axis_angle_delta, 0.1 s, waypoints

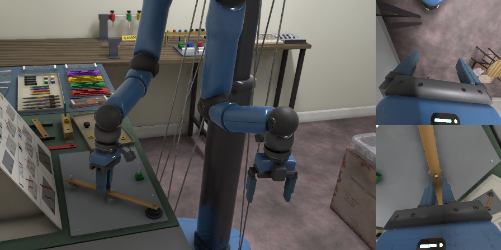R 428 173 844, 11 9 -99, 76 64 14, 20. L 80 498 938, 0 0 -100, -94 34 0, 94. Base. Camera 754 1192 1604, -45 -77 -45, -88 47 7

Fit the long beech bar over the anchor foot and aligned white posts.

right position: 0.1 0.2 -0.2; rotation: -0.65 0.76 0.00 7.9; gripper: 1.0
left position: 0.0 0.0 0.0
base: 0.0 0.1 0.0
